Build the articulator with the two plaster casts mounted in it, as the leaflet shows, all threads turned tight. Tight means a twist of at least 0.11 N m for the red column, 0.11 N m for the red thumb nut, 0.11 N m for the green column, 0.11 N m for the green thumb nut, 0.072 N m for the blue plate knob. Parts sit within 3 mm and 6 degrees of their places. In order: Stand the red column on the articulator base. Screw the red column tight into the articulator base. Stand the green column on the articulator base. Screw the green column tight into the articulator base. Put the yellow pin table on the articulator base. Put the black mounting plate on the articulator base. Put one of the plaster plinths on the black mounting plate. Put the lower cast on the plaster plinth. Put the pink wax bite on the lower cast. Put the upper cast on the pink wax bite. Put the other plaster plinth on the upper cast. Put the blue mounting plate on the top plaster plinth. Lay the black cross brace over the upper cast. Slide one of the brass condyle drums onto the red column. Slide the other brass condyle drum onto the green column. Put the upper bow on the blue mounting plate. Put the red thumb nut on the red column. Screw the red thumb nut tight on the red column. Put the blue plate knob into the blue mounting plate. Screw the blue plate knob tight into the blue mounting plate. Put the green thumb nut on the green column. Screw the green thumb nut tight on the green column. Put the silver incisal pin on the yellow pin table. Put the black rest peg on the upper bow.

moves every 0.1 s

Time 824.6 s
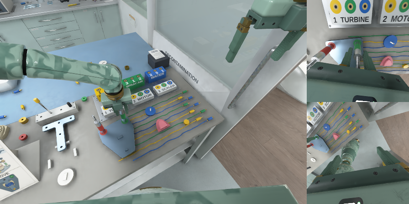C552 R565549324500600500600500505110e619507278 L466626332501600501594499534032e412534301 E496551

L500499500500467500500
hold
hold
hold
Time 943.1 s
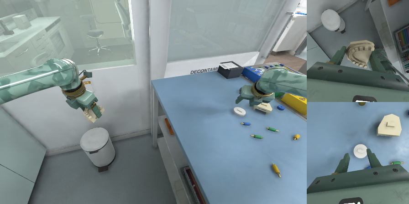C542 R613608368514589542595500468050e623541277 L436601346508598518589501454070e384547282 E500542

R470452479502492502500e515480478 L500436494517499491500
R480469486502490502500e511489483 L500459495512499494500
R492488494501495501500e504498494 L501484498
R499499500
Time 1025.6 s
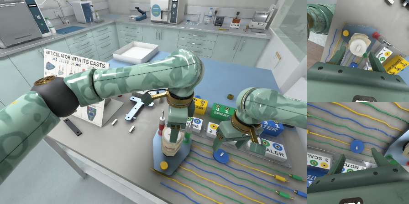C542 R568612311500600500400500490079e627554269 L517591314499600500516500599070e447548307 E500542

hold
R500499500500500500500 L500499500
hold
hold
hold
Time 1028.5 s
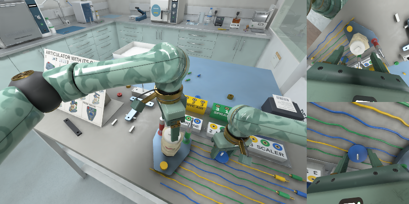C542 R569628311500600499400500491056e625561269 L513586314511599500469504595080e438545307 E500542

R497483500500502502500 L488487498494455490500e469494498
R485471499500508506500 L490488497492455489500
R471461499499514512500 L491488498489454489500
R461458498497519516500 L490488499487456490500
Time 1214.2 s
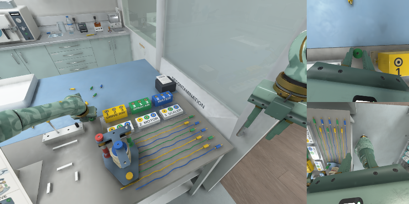C542 R572575303500600499565500424041e631521260 L412645376492590544598501517027e396565290 E500542

L529466482499506499500
L538464476499507500500
L542466473499508500500e489480496
L544466472499510500500
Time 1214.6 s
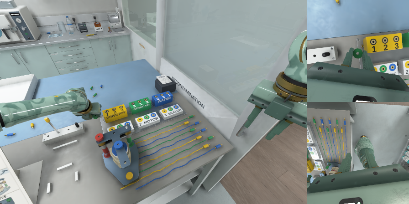C542 R572575303500600499565500424041e630521260 L427631367497590544600500507027e389557287 E500542

L544466472499511500500
L544468472499511500500
L545467472499511500500
L545467472499510500500
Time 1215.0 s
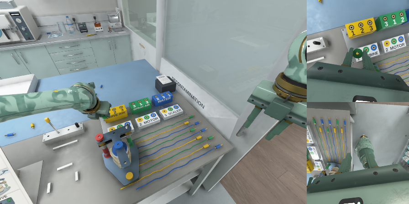C542 R572575303500600499565500424041e631521260 L446616354503590543600501491027e388550288 E500542

L545466472500510499500
L545466472500510499500e511480511
L544468472500509500500
L540478474500507500500
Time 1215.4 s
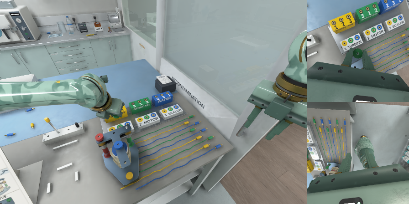C542 R572575303500600499565500424041e631521260 L465601342510590543597501477027e393542292 E500542

L532490479500505500500
L519502488500503500500
L506510496
L500508499
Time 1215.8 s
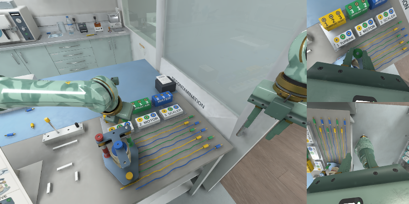C542 R572575303500600500565500424041e630521260 L474601336511590543596501472027e398542296 E500542

hold
hold
hold
hold
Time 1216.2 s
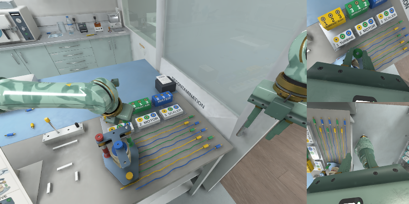C542 R572575303500600500565500424041e630521260 L474602336512590542596501472027e398542296 E500542

hold
L500500500
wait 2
L499507497
L498515495
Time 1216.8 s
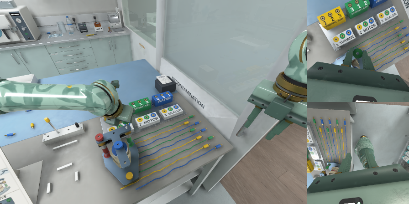C542 R572575303500600500565500424041e630521260 L473604335512590542596501472027e398543296 E500542

L498514496
L499509499
L499506500
hold
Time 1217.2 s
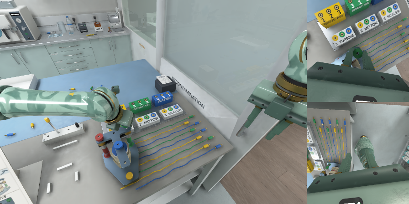C542 R572575303500600499565500424041e630521260 L473608335512590542596501472027e398546295 E500542

L500501499
L500502499
L500503500
L500503500
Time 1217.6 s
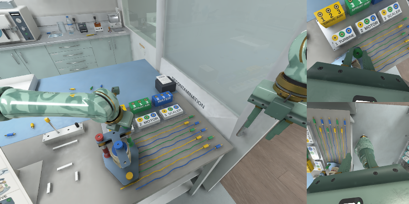C542 R572575303500600500565500424041e630521260 L473609335512590542596501472027e398547295 E500542

hold
hold
hold
L500501499500515500500
L501503499500530500500
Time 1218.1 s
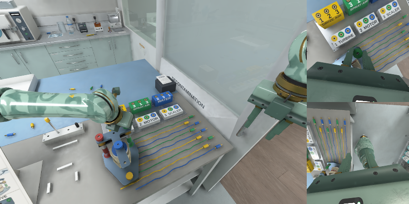C542 R572575303500600500565500424041e630521260 L473610335516590541593501463027e396548294 E500542

L501503500500533500500
L501502499500533500500
L501502499500534500500
L500502499500534500500
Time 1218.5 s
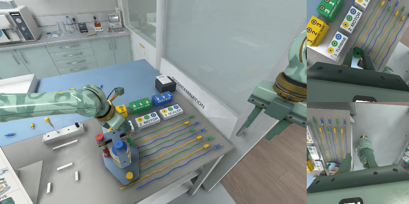C542 R572575303500600500565500424041e630521260 L474611335534590528563500422027e390549290 E500542

L500502499500534500500
L500502499500534500500
L500502498500534500500
L500502498500535500500
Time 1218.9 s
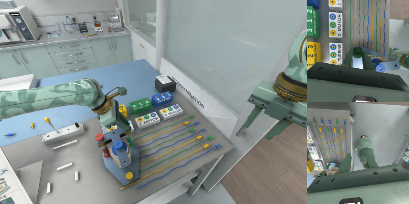C542 R572575303500600500565500424041e630521260 L474611334544589507516500401027e391551290 E500542

L500502498501535501500
L500502498501534501500
L500502498500534500500
L500502498500534500500
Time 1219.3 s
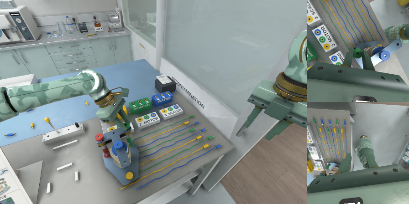C542 R572575303500600500565500424041e630521260 L474611334542589484464500407027e398553295 E500542

L500502498501535500500
L500502498501534500500e525499514
L500502498501534500500
L500502498501532500500
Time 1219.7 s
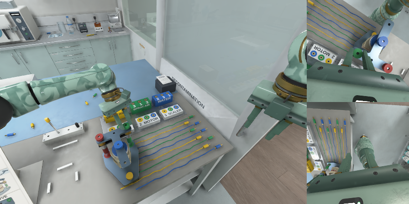C542 R572575303500600500565500424041e630521260 L473611333529589465422500437027e408553301 E500542

L500502498501520500500
hold
L500502499500502500500
L500502499500501500500
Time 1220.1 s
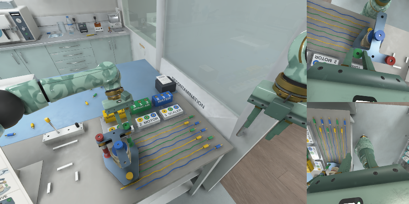C542 R572575303500600500565500424041e631521260 L473611333522589461412501452027e413553302 E500542

hold
L500502499500500500512
hold
hold
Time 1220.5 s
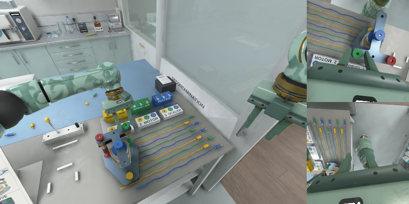C542 R572575303500600499565500424041e631521260 L473611333522589461412501452039e412554302 E500542

hold
L500500499501496501500
L500500500507479506500
L500500502512461512500
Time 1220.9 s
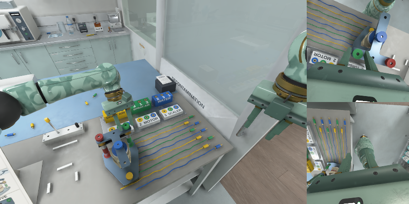C542 R572575303500600499565500424041e630521260 L473612333523592468419500441039e409553301 E500542

L499500502513453515500
L500500501510452517500
L500499501506453519500
L500499501503452518500
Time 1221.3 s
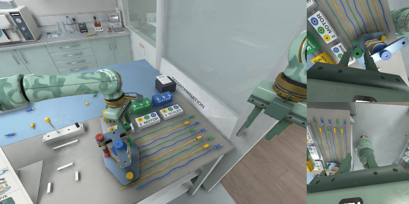C542 R572575303500600500565500424041e631521260 L473612334510599497479499402039e407544301 E500542

L499499500501452511500
L499499500500451504500e511480504
L499499499499451501500
L499499500499452500500
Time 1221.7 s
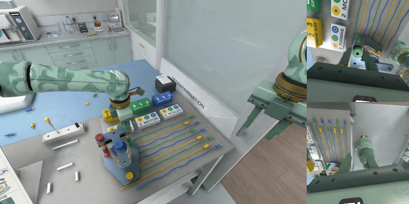C542 R572575303500600499565500424041e631521260 L473612334500600500551500414039e412535303 E500542

L500500500500452500500
L500499500500451500500
L500499499500452500500
L500499499500452500500
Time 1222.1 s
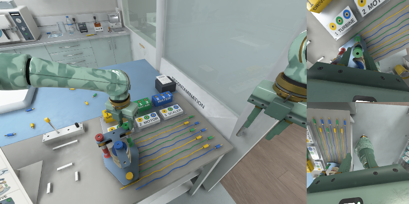C542 R572575303500600500565500424041e630521260 L473612334500600500596500471039e414530303 E500542

L501500500500452499500
L500500500500455499500
L500499500500472500500
L500499499500491500500
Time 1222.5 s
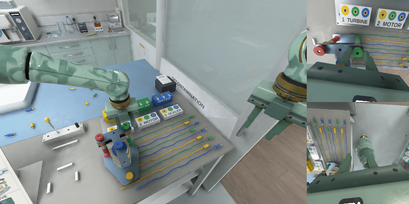C542 R572575303500600499565500424041e630521260 L473612334500600500595500531039e416525303 E500542

hold
hold
L500500500500501500484
hold
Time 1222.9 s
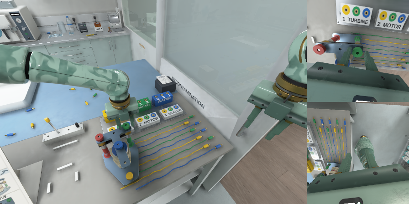C542 R572575303500600499565500424041e631521260 L473612334500600500595500532029e416525303 E500542

hold
hold
L501499499500504500492
L501500499500523500500
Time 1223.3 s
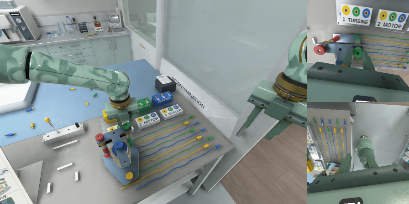C542 R572575303500600499565500424041e631521260 L473612334500600500596500529028e416525303 E500542

L501500499500544500500
L501500499500553500500
L501500499500556500500
L501500499500556500500
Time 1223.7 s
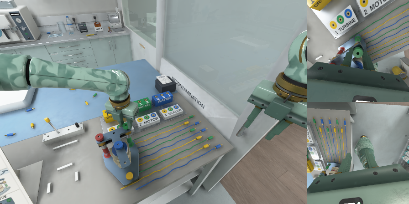C542 R572575303500600499565500424041e631521260 L473612334500600500590500457028e413532303 E500542

L501500499500555500500
L501500499500556500500
L501500499500556500500e496510499
L501500499500555500500
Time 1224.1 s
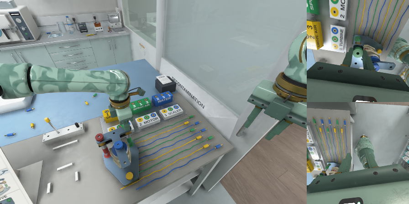C542 R572575303500600499565500424041e631521260 L473612334500600500528500404028e411537302 E500542

L501500499500556500500
L501500499500556499500
L501500499500556499504
L501500499500557499500
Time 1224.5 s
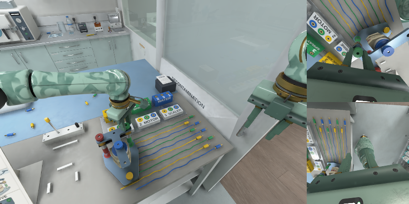C542 R572575303500600499565500424041e631521260 L473612334500600499447500415028e410543302 E500542

L501500499500555500500
L500500499501556499500
L500500499500556499500
L501500499500556500500
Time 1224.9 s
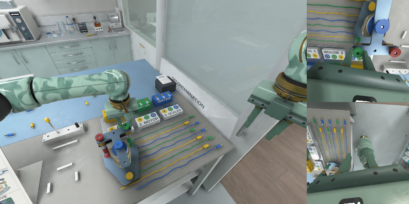C542 R572575303500600499565500424041e631521260 L473612334500600500401500484028e409549301 E500542

L501500499500554500500
L500500499500554499500
L500500499500556499500
L501500498500556499500
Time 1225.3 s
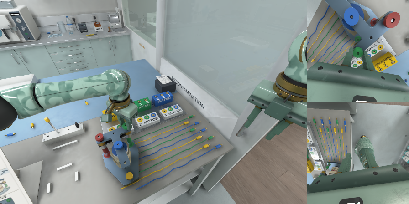C542 R572575303500600499565500424041e630521260 L473612334500600500422500563028e409555301 E500542

L501500498500555499500
L501501498500555499500
L500501498500552500500
L500501498500531500500
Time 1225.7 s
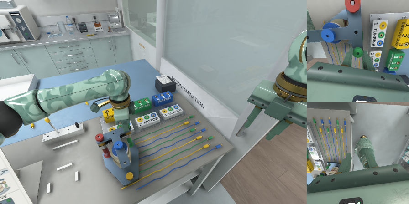C542 R572575303500600499565500424041e631521260 L473612334500600500493500600028e410560299 E500542

hold
hold
L501500498499500500500
hold
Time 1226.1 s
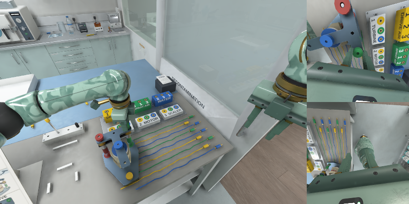C542 R572575303500600499565500424041e631521260 L473612334500600500503500600028e410560299 E500542

hold
L500500498500500500511
hold
hold
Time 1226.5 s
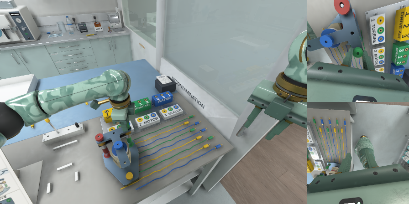C542 R572575303500600499565500424041e630521260 L473612334500600500503500600028e410561299 E500542

hold
hold
L500500499
L500500500500495500500
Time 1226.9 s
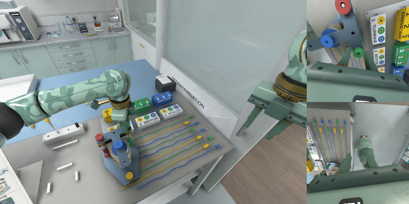C542 R572575303500600500565500424041e630521260 L473612334500600500502500600039e410561300 E500542

L500500501500476500500
L500500501500457500500
L499499500500448500500
L499499500500446500500
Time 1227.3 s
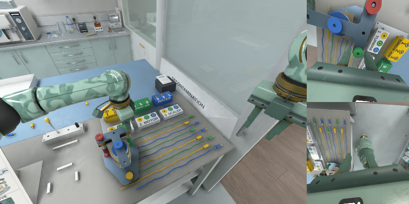C542 R572575303500600500565500424041e630521260 L473612334500600500441500581039e409557300 E500542

L500499500500446500500
L500500500500446500500
L500499500500446500500
L500499500500445500500
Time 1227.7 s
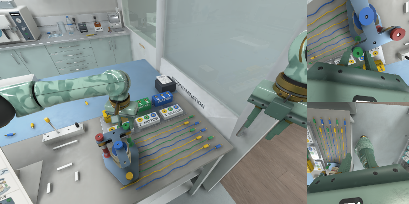C542 R572575303500600499565500424041e630521260 L473612334500600500401500511039e409552301 E500542

L500499499499446500500
L500499499499446500500e501484502
L500499500500447500500
L500499500500447500500
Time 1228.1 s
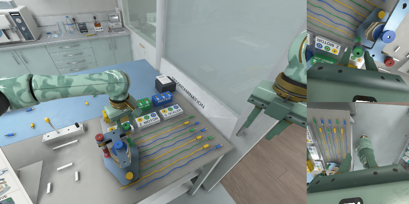C542 R572575303500600499565500424041e630521260 L473612334500600500424500434039e409546302 E500542

L500500499500446500500
L500500500500446500500
L500499500499447500500
L500499500499446500500
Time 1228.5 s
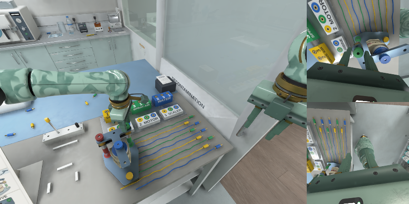C542 R572575303500600499565500424041e630521260 L473612334501600500497500400039e410541302 E500542

L500499500500445500500
L500499500500446500500
L500499499499446500500
L500500499499446500500e506483501
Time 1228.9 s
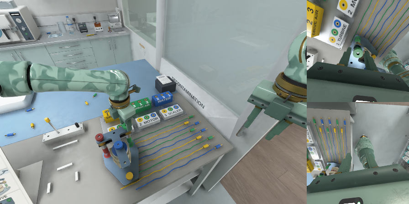C542 R572575303500600499565500424041e631521260 L473612334500600500572499431039e412535303 E500542

L500500500500446500500
L500499500500446500500
L500499499500446500500
L500499499500450500500
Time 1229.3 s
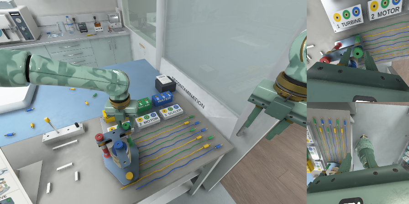C542 R572574303500600500565500424041e630521260 L473612334500600500600500505039e415528303 E500542

L500499500500469500500
L500499500500489500500
hold
L500500499
L500500499500500500484
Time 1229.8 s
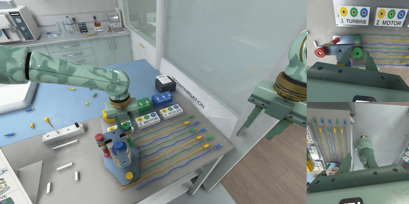C542 R572574303500600499565500424041e631521260 L473612334500600500597500524039e416526303 E500542

hold
hold
hold
L501499500500504500500
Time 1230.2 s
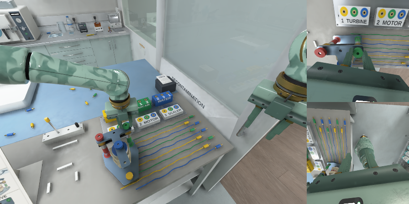C542 R572574303500600500565500424041e631521260 L472612334500600500597500524028e416526303 E500542

L501499500500523500493
L501500500500544500500
L501500500500553500504
L500500500500555499500
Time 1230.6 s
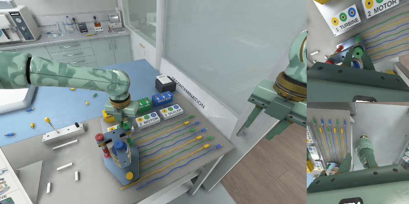C542 R572574303500600500565500424041e631521260 L473612334500600500595500470028e414530303 E500542

L500500500500555499500
L500500500500555500500
L500500499500554500500
L500500499500553500500
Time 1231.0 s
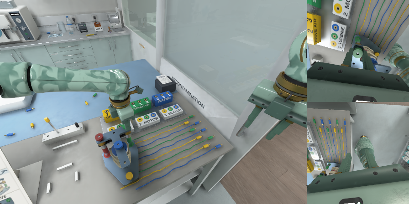C542 R572574303500600500565500424041e630521260 L473612334500600499541499409027e411537303 E500542

L500500500501554500504e497510499
L499500500501554500500
L499500500501555500500
L499500500500553500500
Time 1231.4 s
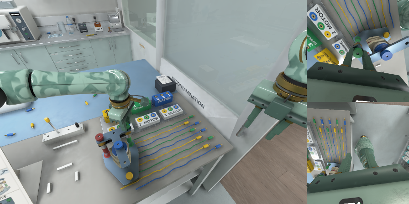C542 R572575303500600500565500424041e630521260 L473612334500600500461500408027e410543302 E500542

L499500500500554500500
L499500500501555500500
L500500501501554499500
L500500501500553499500
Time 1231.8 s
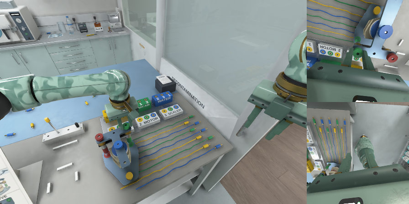C542 R572575303500600500565500424041e630521260 L473612334500600499406500467027e409548302 E500542

L500500501501554500500
L500500501501554499500
L500500501500554499500
L500500500501554499500
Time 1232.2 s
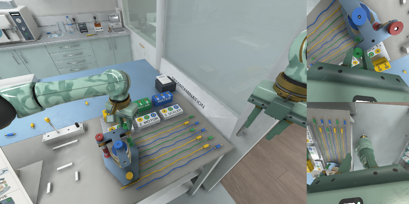C542 R572575303500600500565500424041e631521260 L472612334500600499412500547027e409554301 E500542

L501501500501554499500
L501501500500554499500
L501501500500555499500
L501501500500550499500
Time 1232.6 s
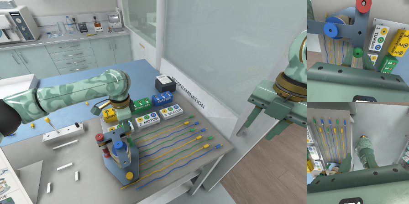C542 R572575303500600500565500424041e631521260 L472612334500600500475500597027e409559300 E500542

L501501499500531500500
L501501499500511500500
hold
hold
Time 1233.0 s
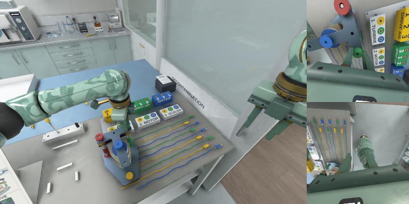C542 R572575303500600500565500424041e631521260 L472612334500600500503500600027e410561299 E500542

L501501499500499500512
hold
hold
hold
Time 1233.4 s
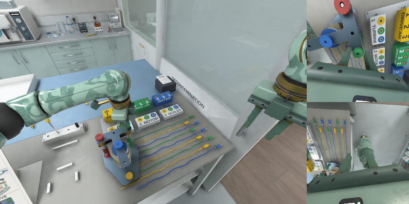C542 R572575303500600499565500424041e630521260 L473612334500600500502500600039e410561299 E500542

L500499499500496500500
L500499500500477500500
L500499500500457500500
L500499500500448500500
